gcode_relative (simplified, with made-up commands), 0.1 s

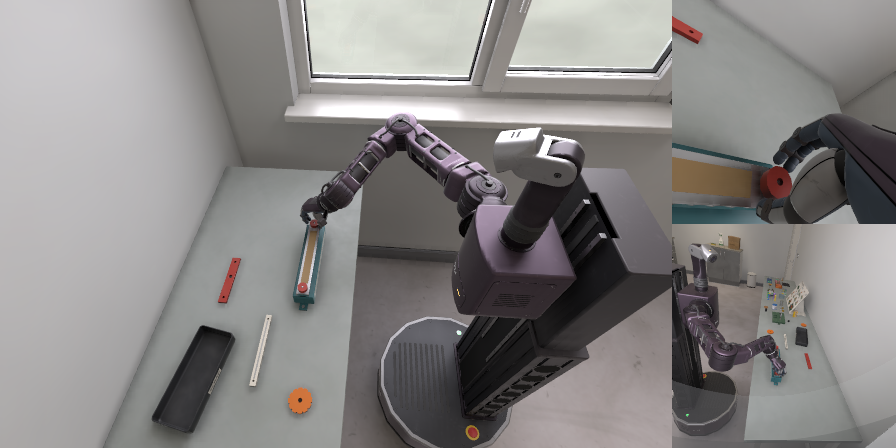R 505 -261 71, 0 -1 -100, 87 -49 0, 33, tips 13 15 105, 20 61 105, 6 62 105, -8 33 56, -18 33 50. Base. Camera 340 425 942, 8 -62 -78, -100 -9 -4

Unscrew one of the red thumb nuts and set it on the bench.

G91 G1 X3.4 Y-7.2 Z0.3 A0.0 B0.0 C0.0 S31.9
